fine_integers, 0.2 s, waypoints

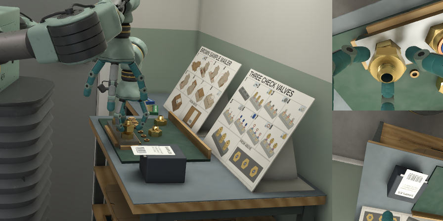R 403 -135 256, 0 0 -100, 0 100 0, 142, tips 0 -82 147, 71 41 147, -71 41 147. L 422 253 74, 0 0 -100, -45 89 0, 50, tips 0 33 146, 28 -17 146, -28 -16 146. Base. Camera 502 -1451 572, 2 97 -25, 100 0 7
40333,-13514,25630,-49,-31383,3,14210,0,-8183,14668,7070,4080,14674,-7069,4080,14675,42236,25321,7393,-7316,30552,-35,4973,0,3328,14636,2802,-1663,14638,-2849,-1611,14650,0,0,0

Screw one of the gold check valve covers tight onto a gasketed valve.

40322,-13529,25627,-47,-31394,7,14210,0,-8180,14669,7068,4079,14675,-7067,4079,14675,42213,25297,7356,-7644,30480,-22,4991,0,3292,14633,2808,-1674,14632,-2792,-1613,14641,-18,-7,-3
